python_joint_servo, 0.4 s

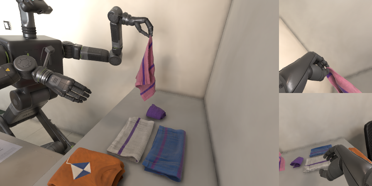R joints 70 53 -59 131 37 -62 110, 496 -82 1032, 30 73 -62, 95 -28 13, 37, tips 15 21 124, 21 73 125, 4 73 125, -13 74 122, -28 76 110. L joints 86 34 -25 101 16 -101 30, 589 325 1266, 58 21 -79, -74 -27 -61, 0, tips 17 -46 122, 22 -60 126, 4 -52 123, -13 -51 122, -28 -53 109. Torso joints 241. Base. Camera 954 -517 1304, -38 83 -40, 89 45 9
right.servo_j([1.220, 0.923, -1.023, 2.279, 0.650, -1.075, 1.913])
right.gripper.move(0.037)
right.move_thumb(0.015, 0.021, 0.124)
right.move_index(0.021, 0.073, 0.125)
right.move_middle(0.004, 0.073, 0.125)
right.move_ring(-0.013, 0.074, 0.122)
right.move_little(-0.028, 0.076, 0.110)
left.servo_j([1.505, 0.585, -0.433, 1.764, 0.284, -1.759, 0.525])
left.gripper.move(0.000)
left.move_thumb(0.017, -0.046, 0.122)
left.move_index(0.022, -0.060, 0.126)
left.move_middle(0.004, -0.052, 0.123)
left.move_ring(-0.013, -0.051, 0.122)
left.move_little(-0.028, -0.053, 0.109)
torso.move(0.241)
base.move(0.000, 0.000, 0.000)

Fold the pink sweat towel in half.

right.servo_j([1.207, 0.902, -0.995, 2.298, 0.625, -1.103, 1.994])
right.move_thumb(0.014, 0.021, 0.124)
right.move_index(0.021, 0.072, 0.125)
left.servo_j([1.563, 0.504, -0.505, 1.729, 0.195, -1.813, 0.573])
left.move_thumb(0.018, -0.062, 0.115)
left.move_index(0.020, -0.044, 0.120)
left.move_middle(0.004, -0.051, 0.123)
